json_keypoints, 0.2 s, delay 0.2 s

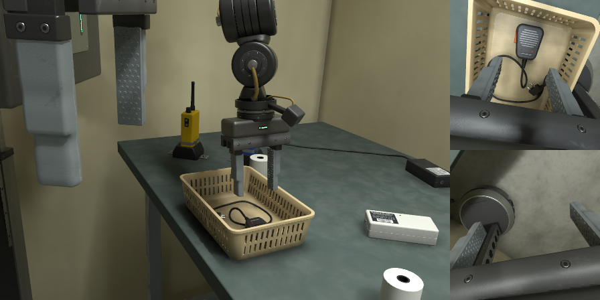R 396 -490 309, 0 0 -100, 0 -100 0, 110. L 503 -82 98, 7 -10 -99, -85 -52 -1, 58. Base. Camera 496 -737 387, -7 94 -33, 99 9 4
{"right": {"points": [396.2, -489.6, 429.0, 396.2, -424.6, 309.0, 396.1, -554.6, 308.9]}, "left": {"points": [494.0, -69.7, 217.4, 469.7, -102.2, 98.0, 535.9, -61.5, 98.7]}, "base": [0.0, 0.0, 0.000]}

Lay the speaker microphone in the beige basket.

{"right": {"points": [396.1, -489.8, 428.9, 396.2, -424.8, 308.9, 396.1, -554.8, 308.9]}, "left": {"points": [493.7, -69.3, 271.0, 469.0, -101.5, 151.6, 535.3, -60.8, 152.2]}}
